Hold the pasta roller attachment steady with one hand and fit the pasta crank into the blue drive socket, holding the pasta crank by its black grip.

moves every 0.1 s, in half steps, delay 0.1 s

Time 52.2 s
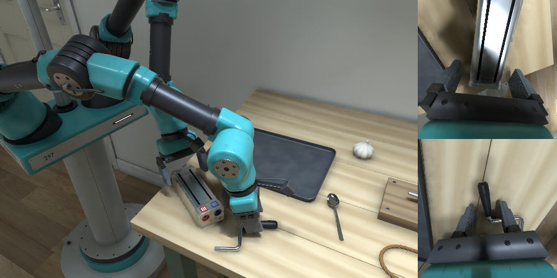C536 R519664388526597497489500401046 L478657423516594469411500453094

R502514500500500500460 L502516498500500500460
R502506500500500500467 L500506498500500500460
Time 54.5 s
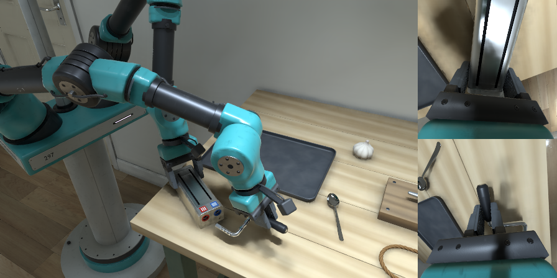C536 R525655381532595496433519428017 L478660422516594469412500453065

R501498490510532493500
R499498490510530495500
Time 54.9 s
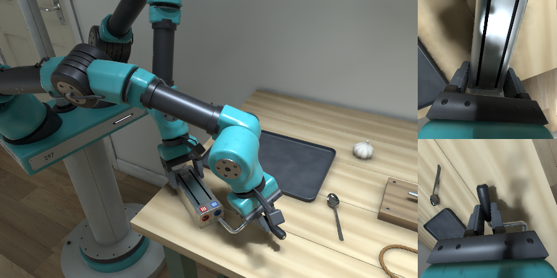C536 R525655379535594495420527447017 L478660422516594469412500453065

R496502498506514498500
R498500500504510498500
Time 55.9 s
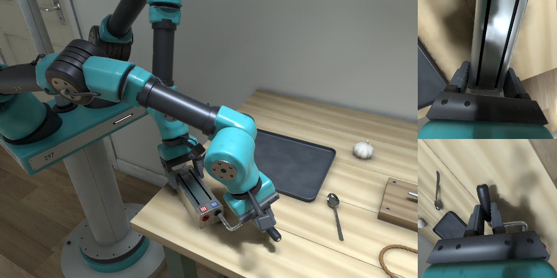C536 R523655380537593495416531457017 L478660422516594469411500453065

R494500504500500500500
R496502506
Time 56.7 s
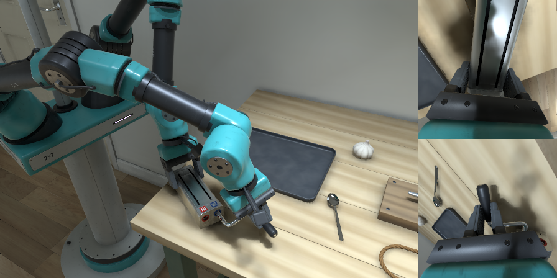C536 R522655382537593495416531456017 L478660422516594469412500453065

hold
hold
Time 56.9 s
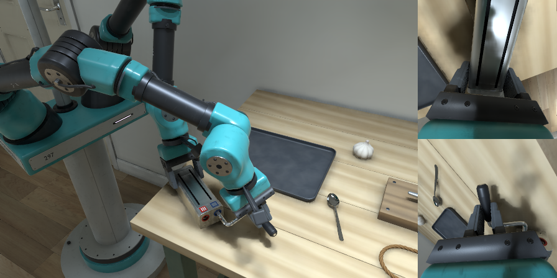C536 R522655382537593495416531456017 L478660422516594469412500453065

R496500502
R494500506502502502500
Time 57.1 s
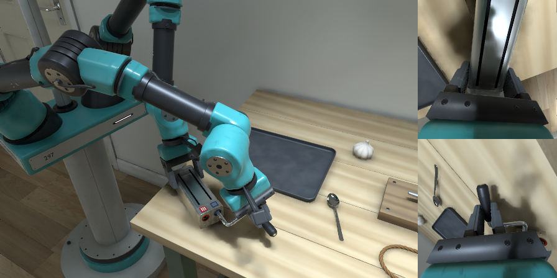C536 R522655382537593495416531456017 L478660422516594469412500453065

R492502507502504502500
R494502506
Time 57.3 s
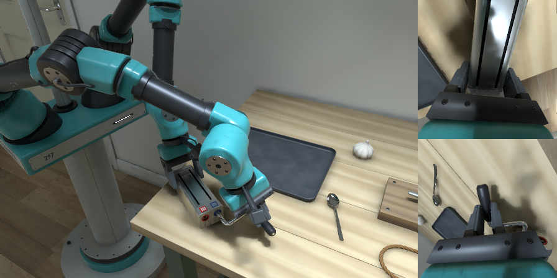C536 R521655383536593496415531457017 L478660422516594469411500454065

R494500506500504500500
R493500509
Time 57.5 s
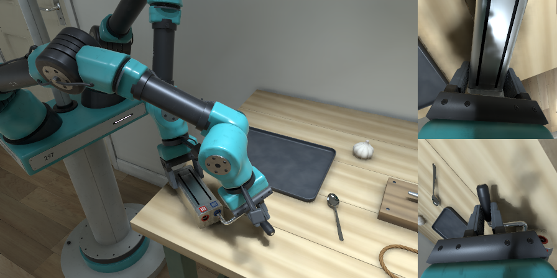C536 R521655383537593495415531458017 L478660422516594469411500454065

R493502510
R491502511
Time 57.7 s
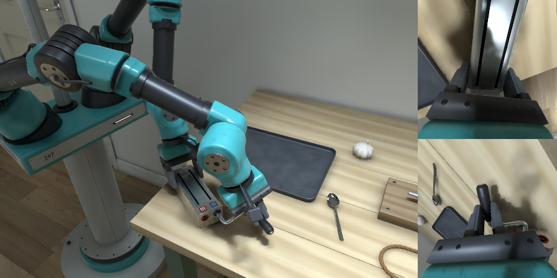C536 R520655384537593494415532458017 L478660423516594469411500454065

R493502510502502502500
R493502510
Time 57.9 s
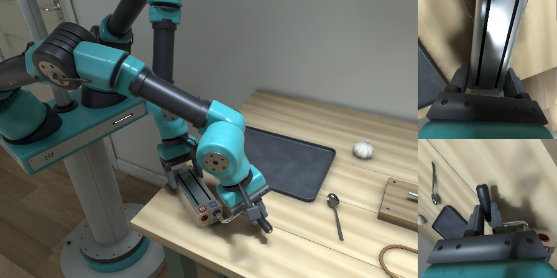C536 R520655385537593494415532459017 L478660423516594469411500454065

hold
hold
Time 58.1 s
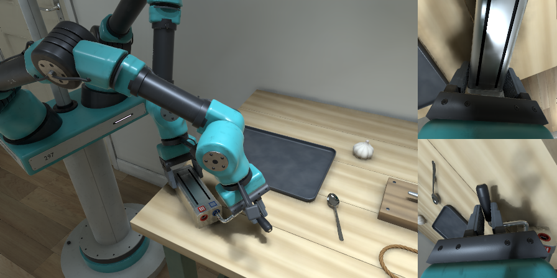C536 R520655385537593494415532459017 L477660423516594469411500454065

hold
R498504502502500502500
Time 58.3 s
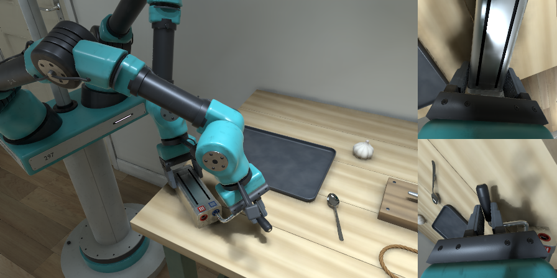C536 R520655385537593494415532459017 L477660423516594469411500454065

R502502498502498502500
R504502496500496502500
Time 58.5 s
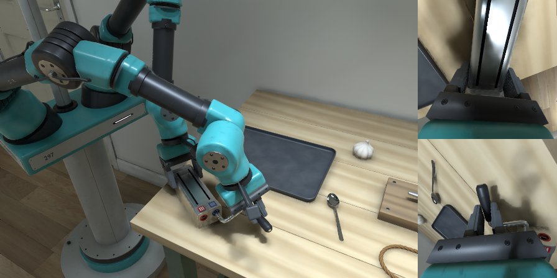C536 R520655385537593495415531458017 L478660423516594469411500454065

R504500496
R504500496
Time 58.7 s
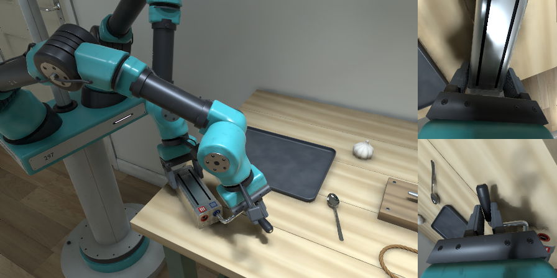C536 R520655385536593495415531458017 L478660422516594469411500454065

hold
hold
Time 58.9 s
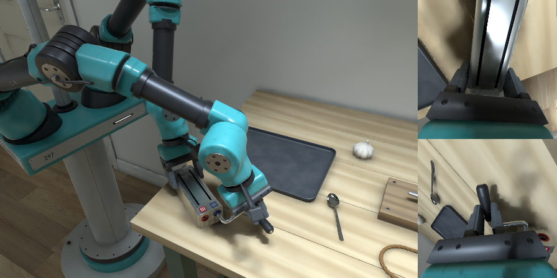C536 R520655385536593496415531458017 L478660422516594469411500454065

hold
R500498498500498498517 L500500500500498500515
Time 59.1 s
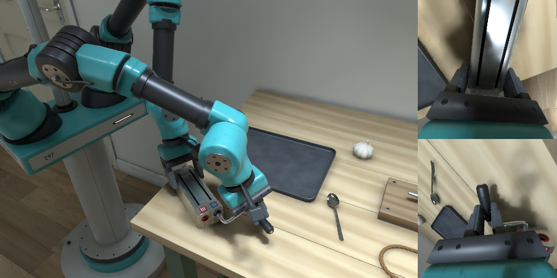C536 R520655385536593495415531458017 L478660422516594469411500454065

hold
hold
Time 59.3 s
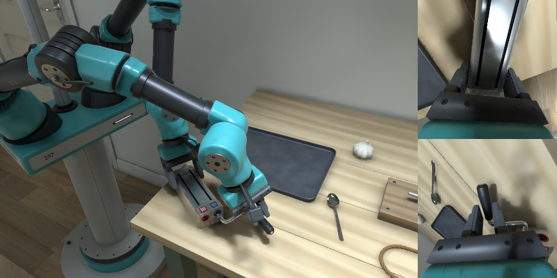C536 R520655384537593496415531457026 L478660422516594469411500454070

hold
hold
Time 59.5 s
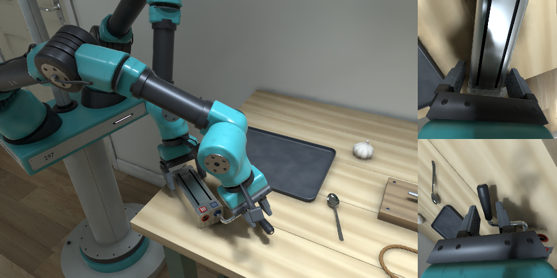C536 R520655384537593496415531457034 L478660422516594469412500453080

hold
R500494500500500500516 L500494502500500500514
R496484500 L498484504
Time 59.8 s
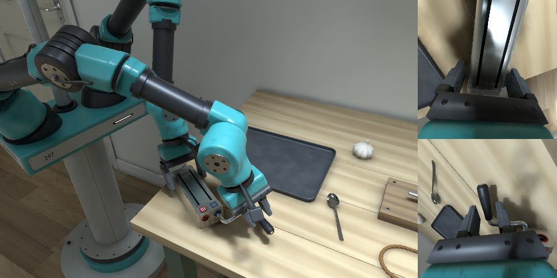C536 R520655384537593496415531457034 L478659422516594469412500453080

R492470499 L496468504
R488454499 L496452506
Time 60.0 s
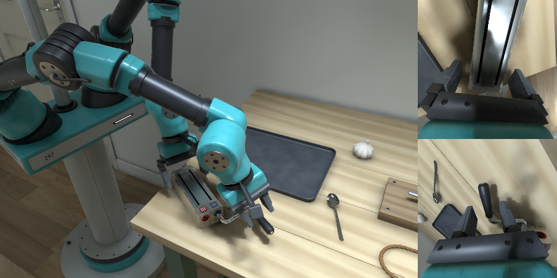C536 R520653384537593496415531457050 L478657423516594469412500453094

R484436501 L495436510
R484422503 L493424512
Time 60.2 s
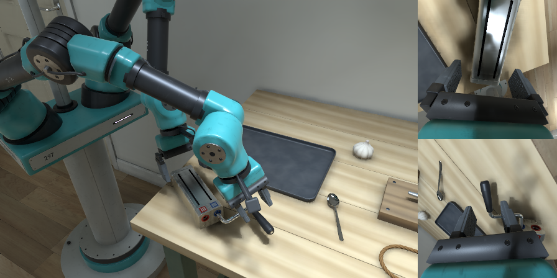C536 R518647384537593496415532457050 L478651424516594469412500453094

R486422503 L493422512
R490434503 L495434510
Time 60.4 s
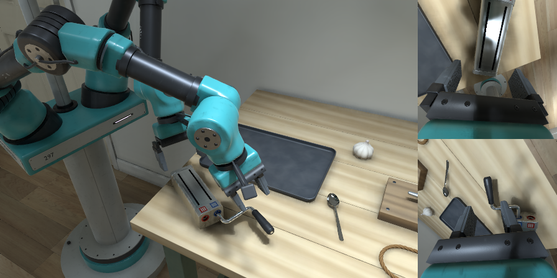C536 R517638384537593496415532457050 L477642425516594469412500453094

R492454503 L497452508
R496468502 L496468504
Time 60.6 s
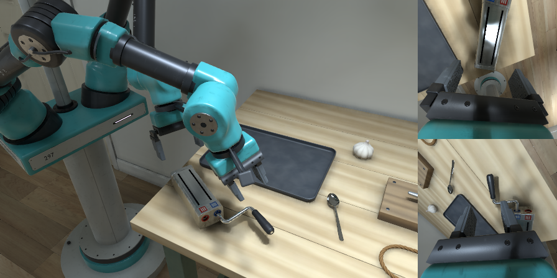C536 R516632385537593496415532457050 L476636426516594469412500453094

R498482502 L498482502
R500490500
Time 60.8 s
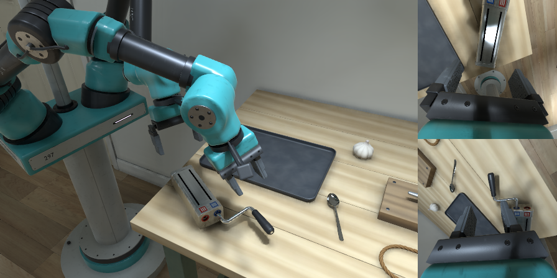C536 R515629385537593496415531457050 L476633427516594469412500453094

hold
hold
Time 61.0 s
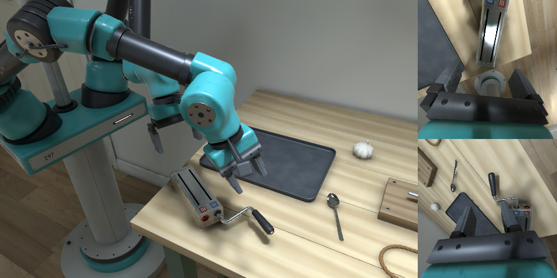C536 R515628385537593496415531457050 L476632427516594469412500453094

hold
hold
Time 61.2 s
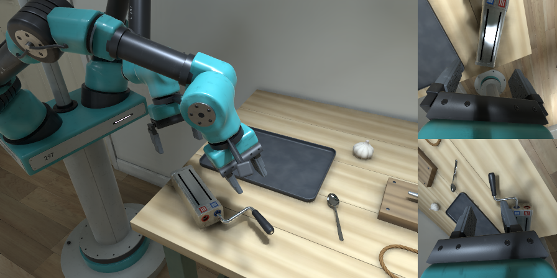C536 R515628385537593496415531457050 L476632427516594469412500453094

hold
hold
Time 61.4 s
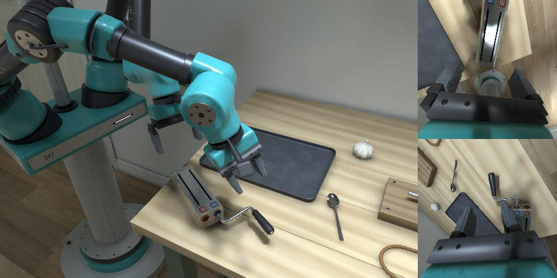C536 R515628385537593496415531457050 L476632427516594469412500453094

hold
hold
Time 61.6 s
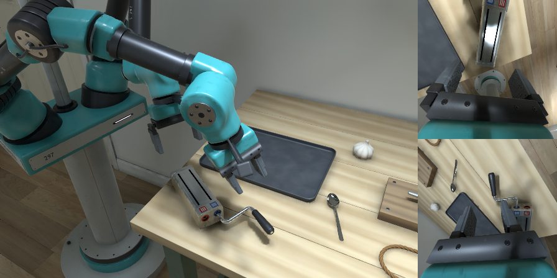C536 R515628385537593496415531457050 L476632427516594469412500453094

hold
hold
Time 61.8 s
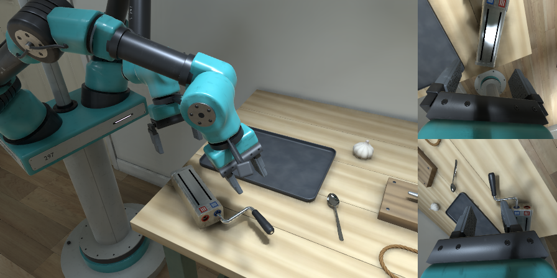C536 R515628385537593496415531457050 L476632427516594469412500453094

done
